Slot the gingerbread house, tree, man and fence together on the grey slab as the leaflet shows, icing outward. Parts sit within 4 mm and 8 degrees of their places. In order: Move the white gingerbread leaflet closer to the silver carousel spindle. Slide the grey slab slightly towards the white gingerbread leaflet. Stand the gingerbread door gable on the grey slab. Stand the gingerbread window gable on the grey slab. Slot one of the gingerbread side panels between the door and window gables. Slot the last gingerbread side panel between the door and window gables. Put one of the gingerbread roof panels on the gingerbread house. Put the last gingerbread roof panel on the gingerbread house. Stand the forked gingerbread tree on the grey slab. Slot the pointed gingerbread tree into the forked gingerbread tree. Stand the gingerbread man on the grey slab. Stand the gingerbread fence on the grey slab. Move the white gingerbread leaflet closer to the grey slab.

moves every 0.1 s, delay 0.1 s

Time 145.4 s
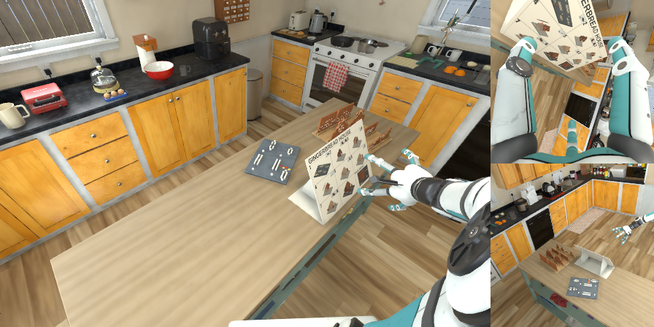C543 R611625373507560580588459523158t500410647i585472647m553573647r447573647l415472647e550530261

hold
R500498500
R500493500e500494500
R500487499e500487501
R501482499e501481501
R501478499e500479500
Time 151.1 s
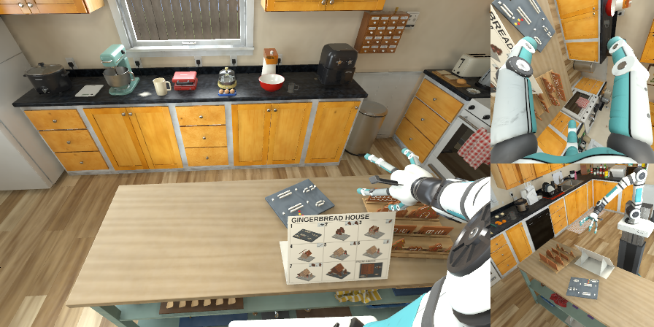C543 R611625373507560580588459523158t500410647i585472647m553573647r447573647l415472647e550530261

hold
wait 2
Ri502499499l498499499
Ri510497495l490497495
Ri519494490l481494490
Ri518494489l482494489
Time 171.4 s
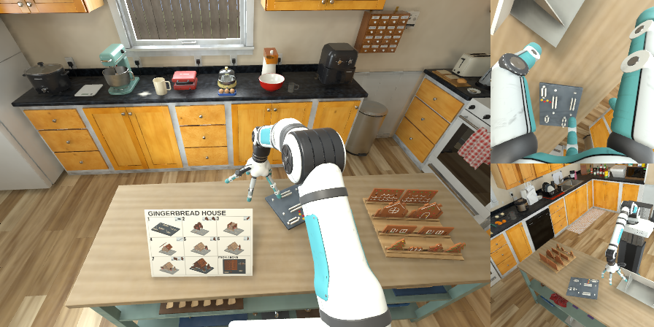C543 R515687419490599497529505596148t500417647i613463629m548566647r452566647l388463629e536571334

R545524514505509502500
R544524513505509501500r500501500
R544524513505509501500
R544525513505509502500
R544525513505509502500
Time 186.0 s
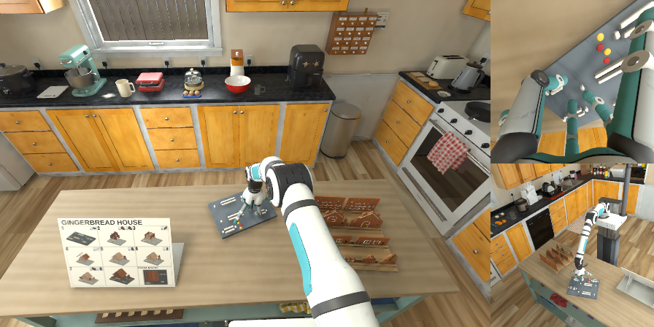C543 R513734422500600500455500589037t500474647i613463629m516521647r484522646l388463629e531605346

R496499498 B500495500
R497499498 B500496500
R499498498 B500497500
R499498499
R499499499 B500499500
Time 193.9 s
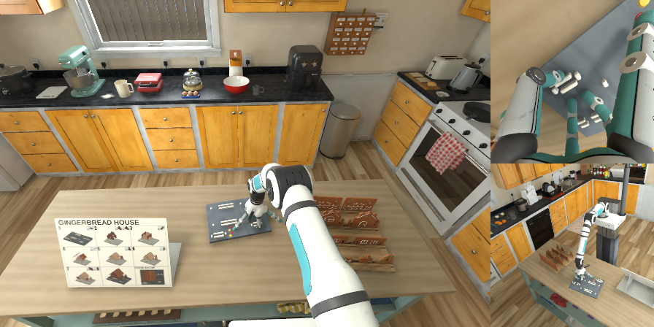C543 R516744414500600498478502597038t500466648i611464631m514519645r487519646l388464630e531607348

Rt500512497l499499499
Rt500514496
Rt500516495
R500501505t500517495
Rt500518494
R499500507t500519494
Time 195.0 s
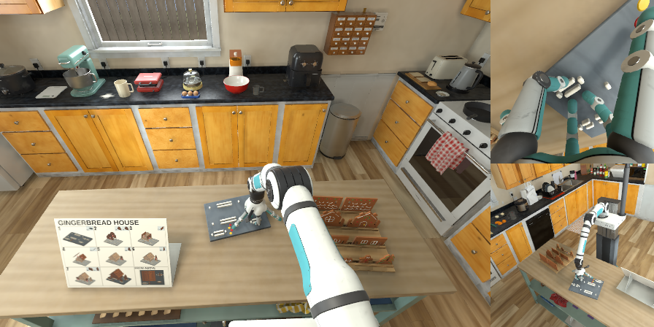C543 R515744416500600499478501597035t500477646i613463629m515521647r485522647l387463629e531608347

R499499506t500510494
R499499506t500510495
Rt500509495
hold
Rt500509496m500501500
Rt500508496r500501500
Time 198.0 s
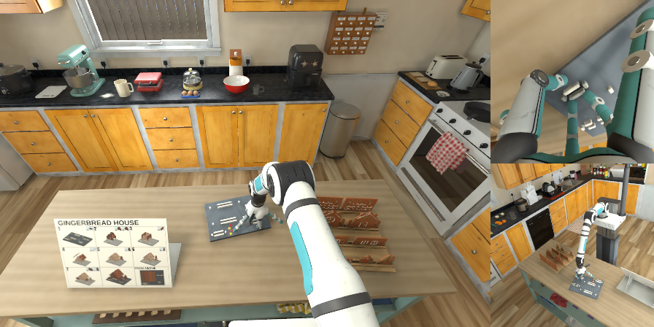C543 R517744411500600501477499597038t500474647i613463629m516522647r484522647l387463629e532603346

R504502490m498493498r500488496
R504502490
R504502491
R503502491
R503502491
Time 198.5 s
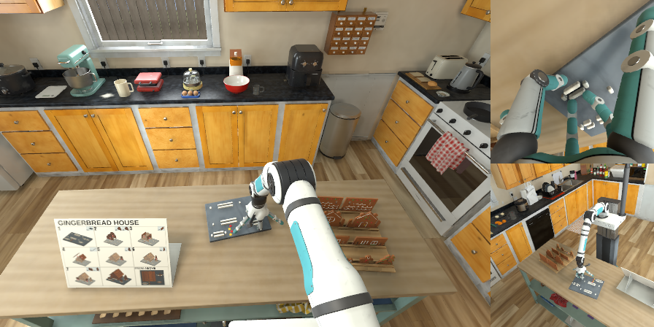C543 R517744409500600502477498597037t500474647i613463629m516521647r484521646l387463629e532602345

hold
Rm498494498
hold
Rr500490497
hold
Rm497495498
R502501495r500491497
R502501499
R501499501
R501496502r500493498
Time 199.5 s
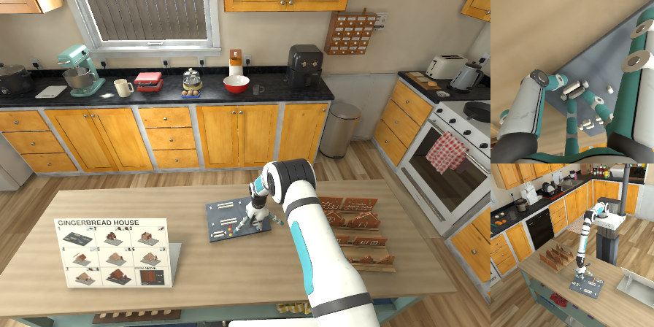C543 R517744409500600501477499597035t500474647i613463629m515520646r484519646l387463629e532602346

R501490501m499498499
R501484500m500500499r500498500
R506478500m502504501r501506502
R515473499r500508502
R528471498500501499500m501504502
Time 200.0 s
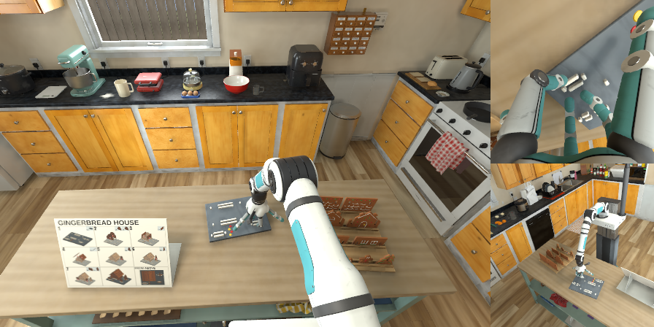C543 R518738410500600500478500597031t500474647i613463629m514518645r484514645l387463629e533597345

R539473497500501498500m501502501
R546475497500502497500
R549476497500503495500
R550478497500503494500
R550479497500503494500
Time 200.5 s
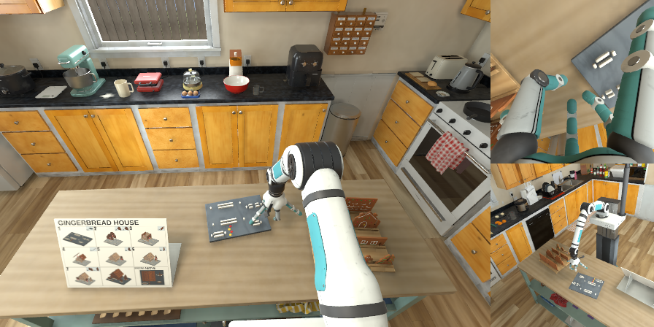C543 R539723410505600501481500598037t500474647i613463629m516521647r484521646l387463629e543584342

R551480497500504493500
R552481496500504493500
R552482496501504493500
R551483497501504493500
R551484497500504493500
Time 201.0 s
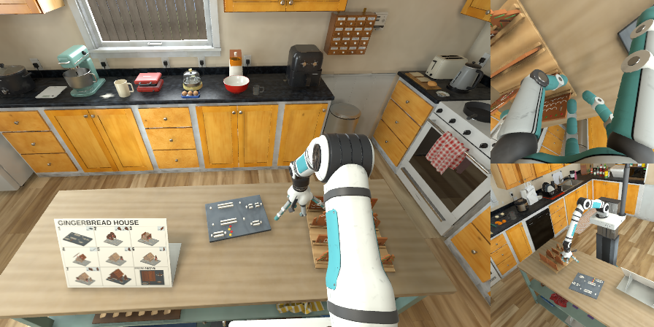C543 R567713409516599501488501599037t500474647i613463629m516521647r484521646l387463629e554576339

R552485497500504494500
R552485497501504494500
R552486497501503493500
R552487496500503493500
R553488496500504493500
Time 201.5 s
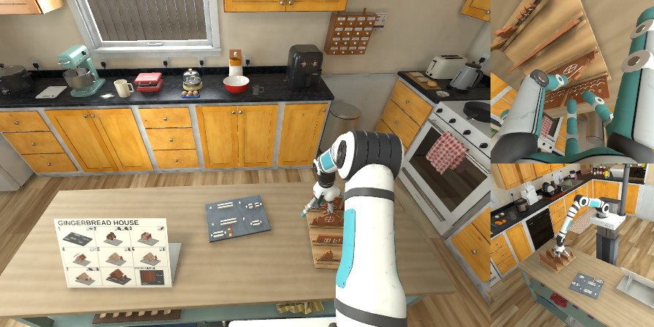C543 R595705408528596501495501600037t500474647i613463629m516521647r484521646l387463629e565573336

R553491496500504493500
R553493497501504493500
R552496497501503494500
R552499497500502495500
R546505496500502496500
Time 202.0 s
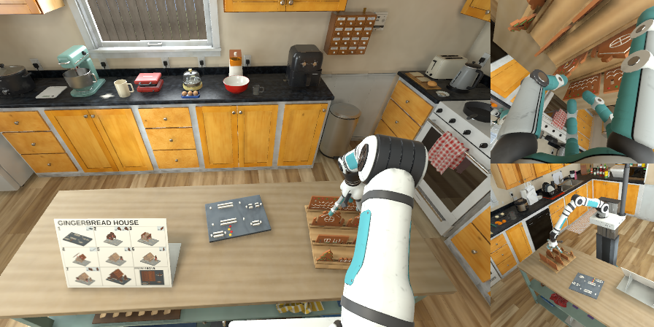C543 R625701407538592499502500600037t500474647i613463629m516521647r484521646l387463629e576576334

R536512497
R523517498
R510518499
R503513499
hold
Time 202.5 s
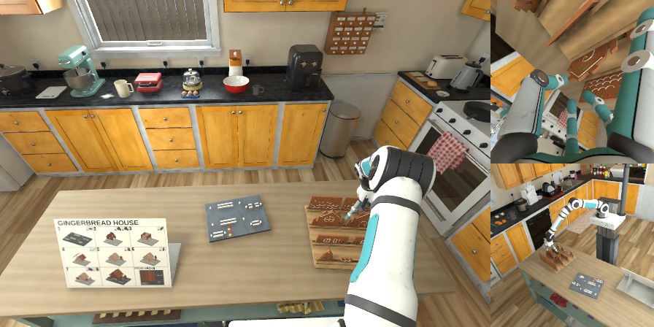C543 R642708407541591498504500600037t500474647i613463629m516521647r484521646l387463629e584586336

R499500499
hold
hold
hold
R498500501500500499500t500504500m498497500r502498500
R497501502t500505500m497496500r503497500
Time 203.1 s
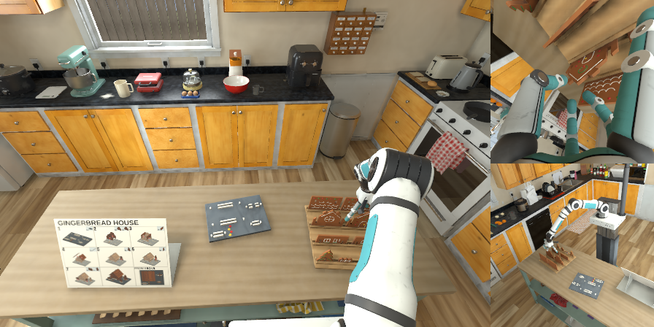C543 R642710407542591498504500600037t500474647i613463629m516521647r484521646l387463629e584587336

R498506502t500505500m497496500
R499511500t500505500m497496500r503497500
R500515498t500505500m497496500r503497500
R500516498t500505500m497496500r503496500
R500514499t500505500m497496500r503496500
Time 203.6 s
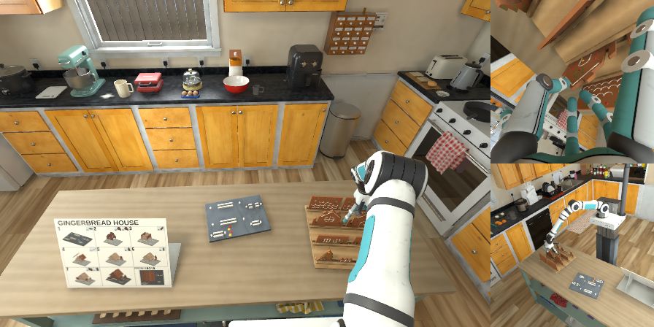C543 R641715408542591498504500600024t500481647i613463629m512516647r488517646l387463629e584591338

R499510499t500505500m497496500r503496500
R499505499t500505500m497496500r503496500
R500503499t500505500m496495500r503496500
Rt500505500m496495500r503496500
Rt500502500m499498500r503495500
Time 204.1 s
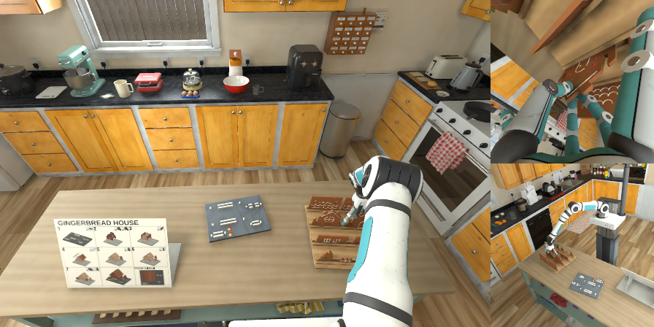C543 R641720408542591498504500600010t500489647i613463629m508510647r492511647l387463629e585595339

Rt500500499r504495499
Rt500512493i498501502m493490493r506492494l501501501
Rt500523484i496502504m487483486r511485487l504502503
Rt500530477i493502506m483478480r514480481l506502506
R499499499t500528479i493502506m484478481l506502505
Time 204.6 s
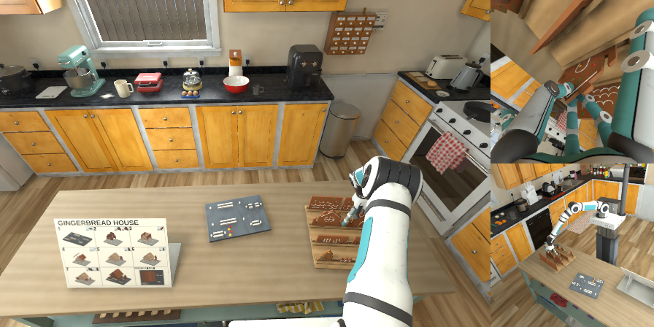C543 R642720408542591498504500600004t500491647i612464630m506508647r494509647l389464631e585595339

Ri494502505r514481483l506502505
Ri494502505l506502505
Ri494502505l506502504
R500497499m485477481l506502504
R500490499
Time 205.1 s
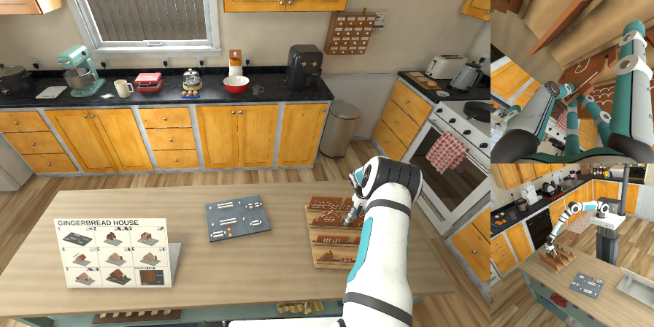C543 R641720408542591498504500600003t500492646i602467638m506508647r494509646l398467639e585595339

R499483497r513480483l506502503
R493477490499500500500
R485473482498500501500m486477481l505502503
R475471479497499501500l505502503
R466471480496498502500
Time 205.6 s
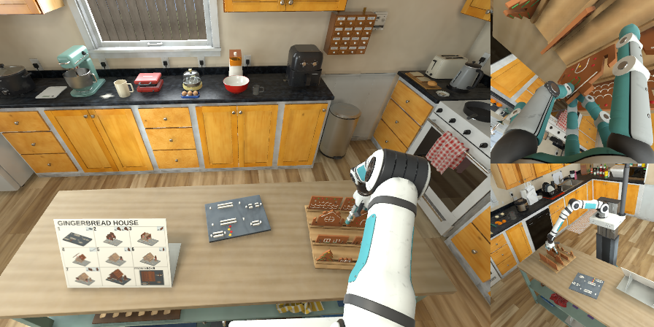C543 R638711404542591497503501600003t500492646i600468640m506508647r494508646l407470643e582585336

R459473483496498502500
R455475485496498501500
R452477487497498501500
R451479488497498501500
R451480490497498501500
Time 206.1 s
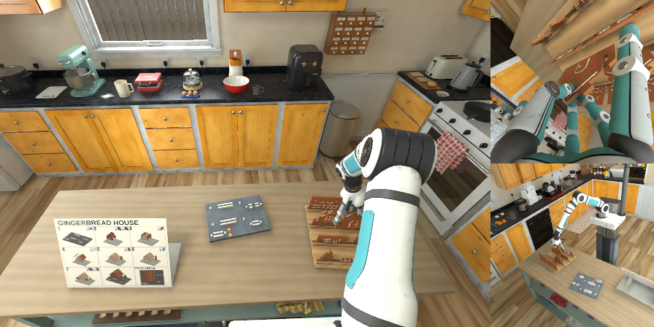C543 R617697395540591494499507600003t500492646i600468640m506508647r494508646l410471645e571567330

R451481492497498500500
R450483494498497500500
R449484496498497500500
R449485498499497500500
R449487499499497500500
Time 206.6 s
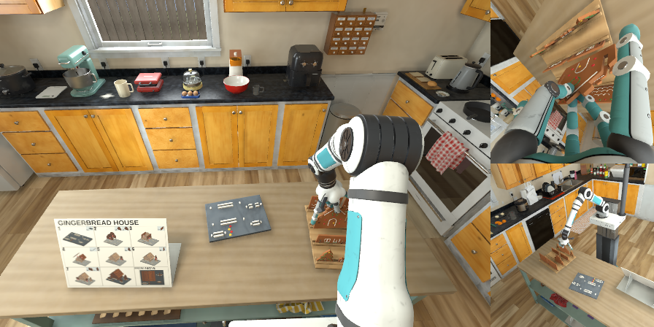C543 R590687391541591492494511599003t500492646i600468640m506508647r494508646l410471645e557557325

R449488501500496499500
R449489502500496499500
R449490503500496500500m487476481
R449492504501496500500
R449494506501496500500
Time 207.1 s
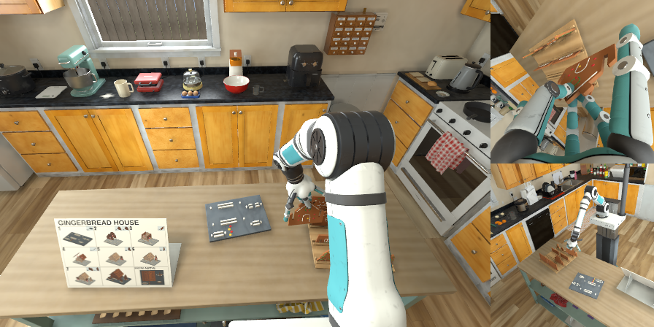C543 R561681391543590495487512598003t500492646i600468640m506508647r494508646l410471645e543554321

R449495507501496500500
R450497507502497500500
R450499508502497500500
R450501508502497501500
R450503509502497501500
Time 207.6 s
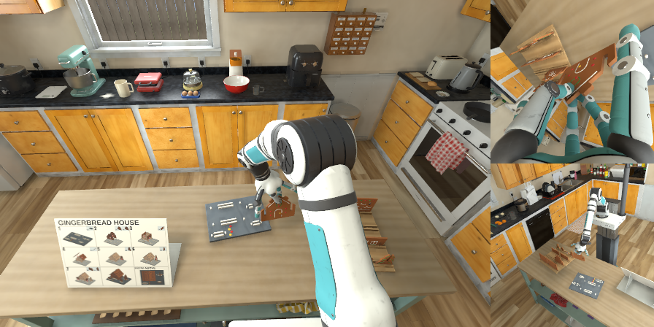C543 R533680395545590501480509598003t500492646i600468640m506508647r494508646l410471645e530557321

R451506510503498501500
R451509511503499501500
R453512511502499501500
R454516512502499501500
R457522513503499501500
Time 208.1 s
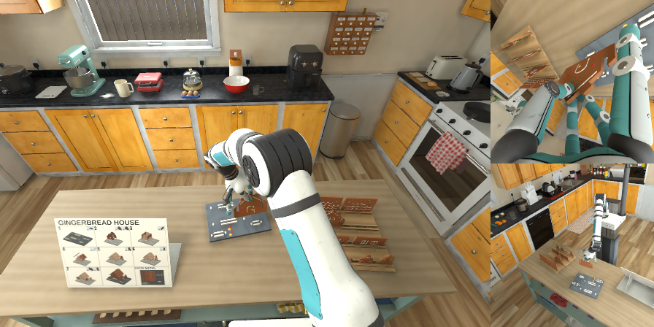C543 R505684401544590506477505597003t500492646i600468640m506508647r494508646l410471645e517568325

R461527514503499502500
R468533514
R476536514502500502500
R486535512t500526480m488475481r512479483
R493531510502500501500
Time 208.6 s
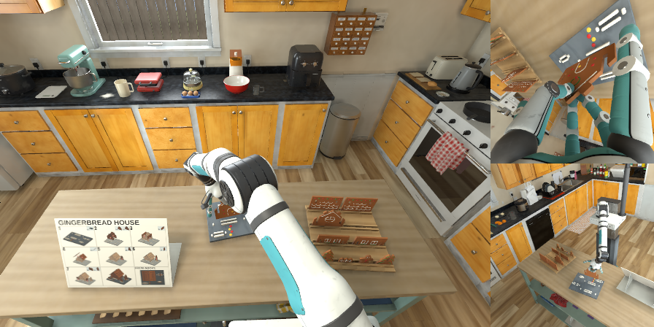C543 R484701409542590509477501597003t500492646i600468640m506508647r495508646l410471645e506589331

R498525506
R501518503
R502509501
hold
hold
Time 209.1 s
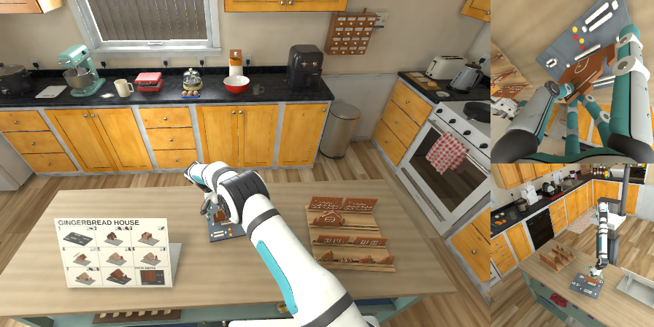C543 R482713412542590510477500597003t500492646i600468640m506508647r495508646l410471645e504602334

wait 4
R502498498
hold
hold
hold
R502499498500501501500r511479483
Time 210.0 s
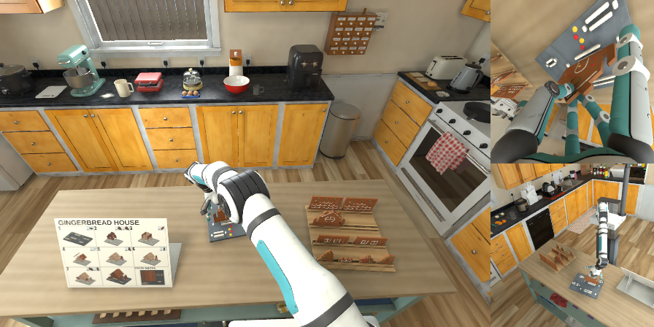C543 R482713412541590510477500597003t500492646i600468640m506508647r495508646l410471645e504601334

R503499496501503502500
R503500496
R502501497501501501500
R501503498
R501503499
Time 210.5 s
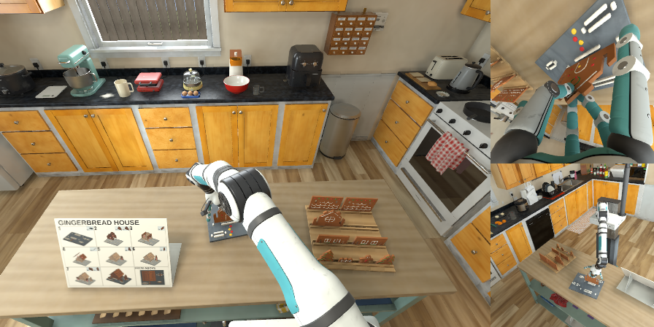C543 R483714411540591510479498598003t500492646i600468640m506508647r494508646l410471645e504600334

R501504499
R501504499m489475481r510479484
R501503499
R501503499
R501503499
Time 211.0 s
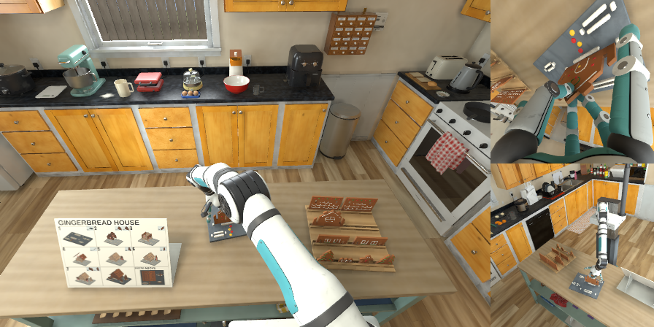C543 R483717412540591510479498598003t500491646i600468640m506508647r494508646l410471645e504602334

R501504499
R502504499
R502503498
R501502498
hold
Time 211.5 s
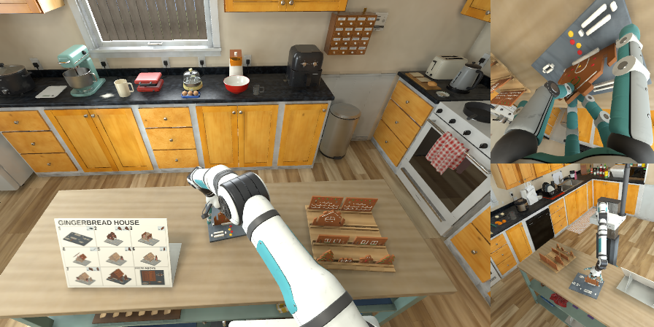C543 R483719412540591510479498598003t500492646i600468640m506508647r494508646l410471645e504604334

hold
R501499499
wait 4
R501498499
hold
hold
R501499499t500520487m491482488r507485490
Rt500506497m498494497r502495498
Rt500499500m501500500r500501500
hold
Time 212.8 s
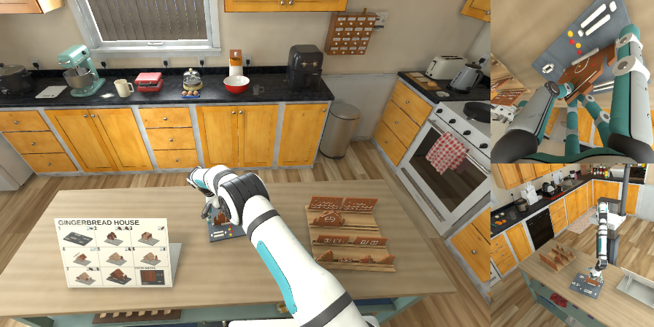C543 R483719412540591510479498598005t500490647i600468640m507508647r494509647l410471645e504604334

Rt500500499m500500499r500500499
Rt500500499m500500499r499500499
Rt500497499m502502499r498502499
Rt500493499i505498496m504506499r496505500l491497495
Rt500489499i507498494m506509499r494508500l487496492
Rt500489500i510497492m506510500r493510501l487496492
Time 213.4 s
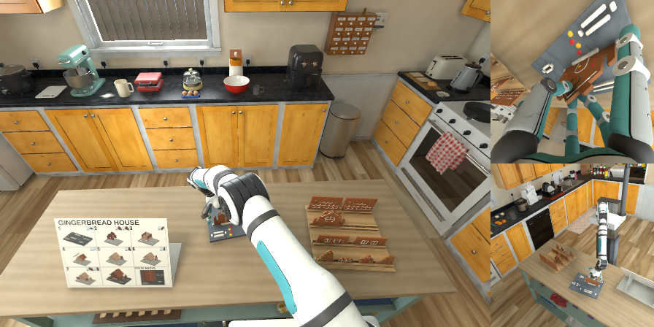C543 R483719412540591510479498598013t500486646i600467640m509511646r492512646l409471645e504604334

Rt500491501i509497493m505507501l488496491
Ri506498495l489496491
Ri503499497l492497493
hold
R501497499l497499498
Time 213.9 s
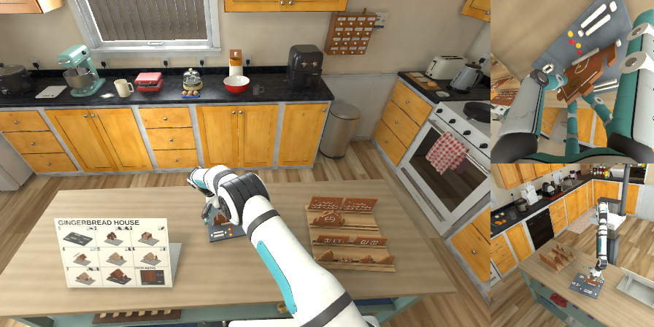C543 R483719412540591510479498598037t500473647i611464631m515521647r485521647l390464632e504604334

R501491498i503499497
R502482498
R504472499
R509466499
R521465498499501501500
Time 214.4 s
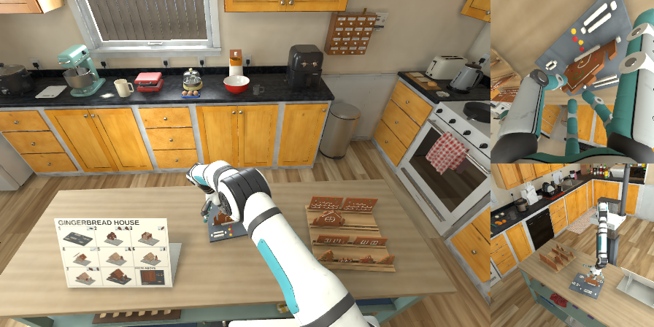C543 R483712411540591510479498598037t500473647i612464630m515521647r485521647l387463629e505598333

R535467498498502503500
R545471498498503505500
R549476498497503506500
R551480498496504507500
R551483498496505508500
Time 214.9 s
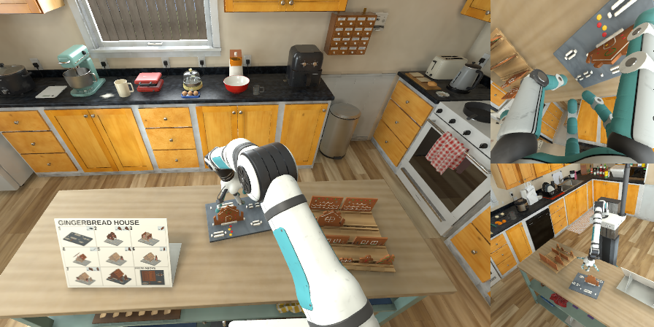C543 R502696411534594506483500598037t500473647i612464630m515521647r485521647l387463629e517578332

R552485498496504508500
R553487497496504508500
R554489497496504508500
R554490498496504507500
R553490498496505507500
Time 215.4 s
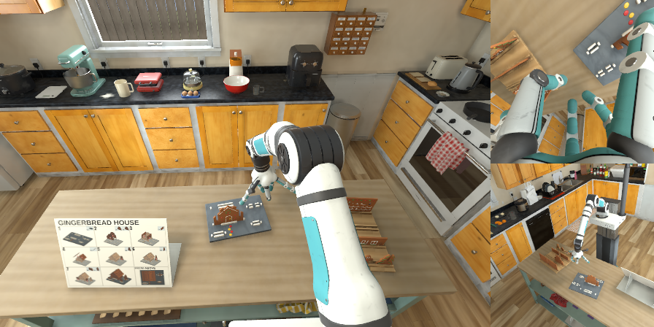C543 R530689411519598497490505599037t500473647i612464630m515521647r485521647l387463629e536568332

R553492497495505508500
R554493497496504508500
R555494498496504508500
R554495498496504508500
R554497497496504508500
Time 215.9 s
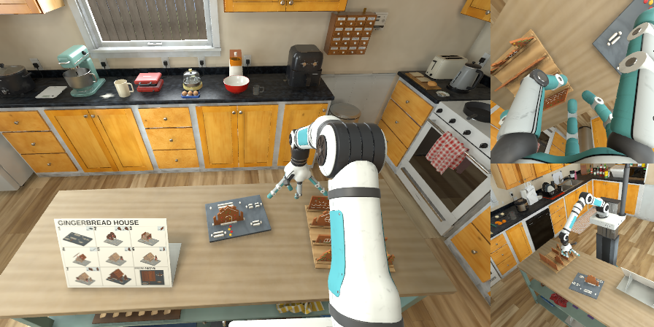C543 R558685410503599488497512599037t500473647i612464630m515521647r485521647l387463629e553567333

R554498497496504507500
R554499498496504507500
R552501498497504506500
R549503497498503504500
R541506497499501502500
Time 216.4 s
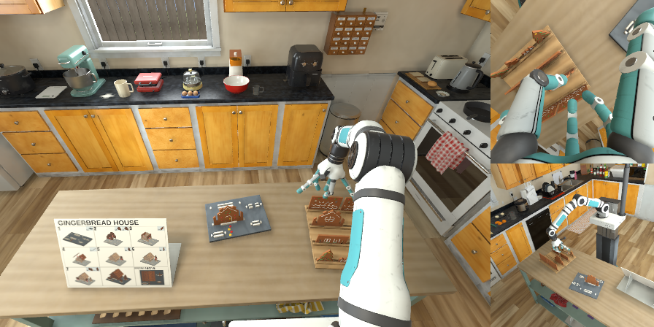C543 R587685410488597481502520598037t500473647i612464630m515521647r485521647l387463629e571575335

R532509497500500501500
R519512498
R509512499500501500500
R502508499
hold
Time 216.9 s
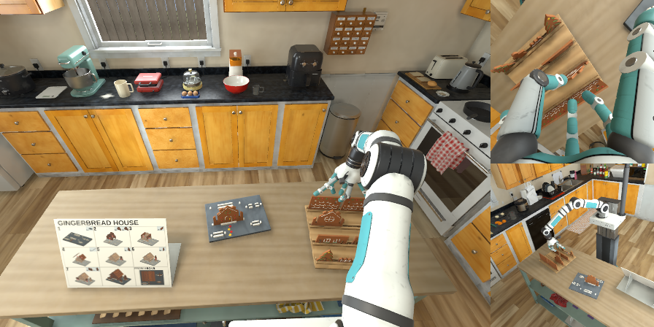C543 R601690409485597480503521598037t500473647i612464630m515521647r485521647l387463629e579583337

hold
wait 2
R500499499
R499499499
hold
hold
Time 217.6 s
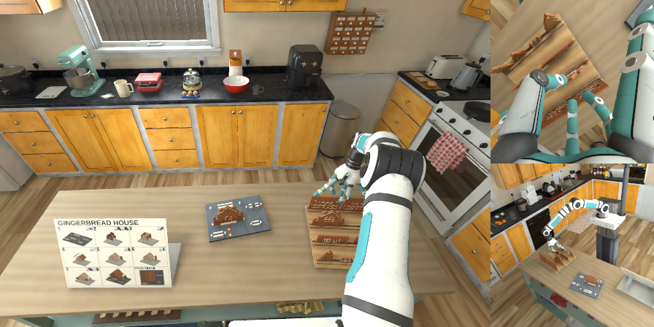C543 R601691409485597480504521598037t500473647i612464630m515521647r485521647l387463629e579583337

hold
R499502499
R499508499e500511501
R500516498e500519501
R500522498e500524501
R500525499e500526502
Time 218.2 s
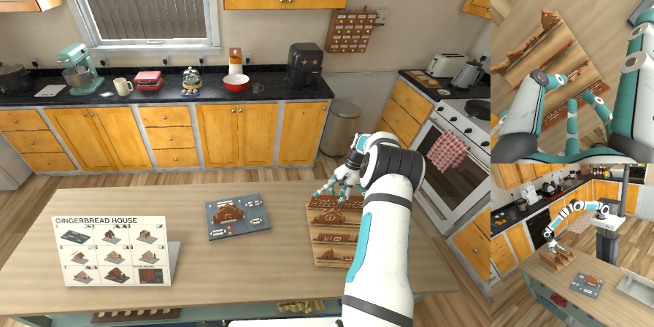C543 R601692409485597480504521598037t500473647i612464630m515521647r485521647l387463629e579582337

R500524499e500525502
R500520499e500522501
R500518499e500521501
R500517499e500521501
R500512499e499518500
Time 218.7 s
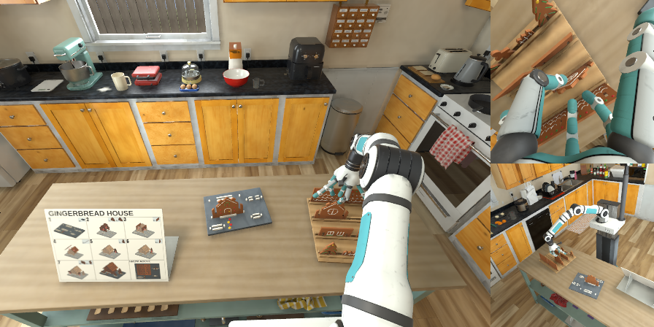C543 R601693409485597480504521598037t500473647i612464630m515521647r485521647l387463629e579583337

Re499510499
hold
hold
hold
hold
hold
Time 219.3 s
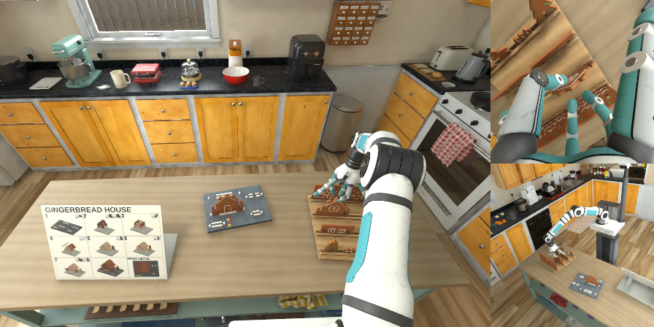C543 R601691409485597480504521598037t500473647i612464630m515521647r485521647l387463629e579583337

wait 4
R499505498t500504500i501500499m498497500r502497500
R499511498t500505500m497496500r503496500
R500514499t500505500m497496500r503495500
R500513499t500505500m497496500r503495500
R500510499t500505500i502499498m497496500r503495500
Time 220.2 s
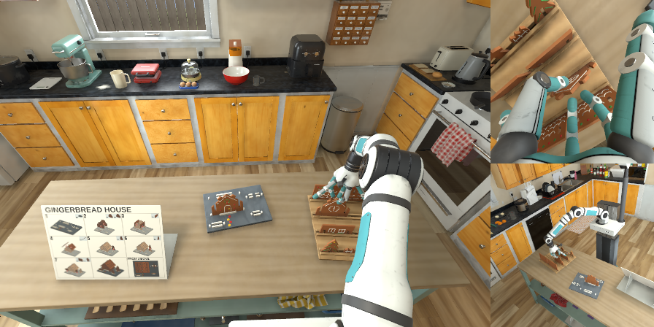C543 R601695409485597480504521598029t500478647i611464631m513518647r487518647l387463629e579586338

R500508499t500505500m497495500r504495500
R500505499t500505500m496495500r504495500
R500502499t500505500m496495500r504495500
Rt500505500m496495499r504495499
Rt500505500m496495499r504495499
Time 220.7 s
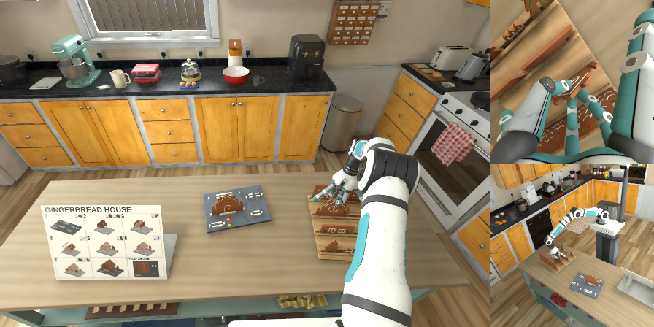C543 R601700409485597480504521598013t500486647i612464630m508511647r492511647l387463629e580588339

Rt500506499m496495499r504494500
Rt500500499m496495501r501499499
Rt500511493i499500500m493492494r507491493l502501502
Rt500522485i497501503m488485486r513484486l505502504
Rt500529478i494502505m485480479r516479480l506502505
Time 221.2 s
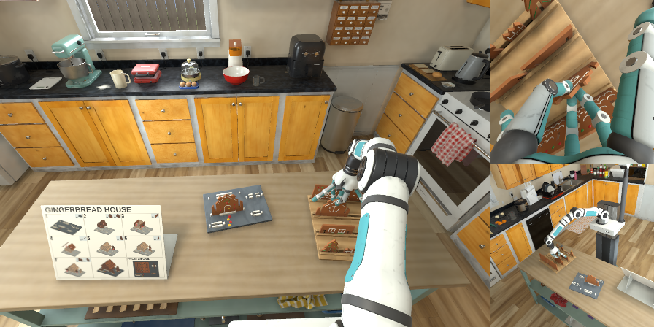C543 R601700409485597480504521598006t500488647i611464631m506507649r493508648l387464629e580588339

Rt500528479i494502505l506502505
Ri494502505m485480482r515479481l506502505
R499498498t500527480i494502505l506502505
Ri496501503l506502504
Rl506502504
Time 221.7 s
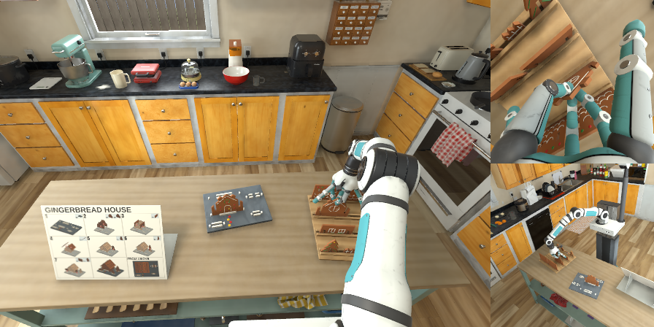C543 R601700409485597480504521598003t500490646i602467638m506507647r494507647l397467637e580588339

Rm485481482l507502504
Rr515478481l507502504
R500494499
R500486500m485481483l505501502
R496478497499498500500
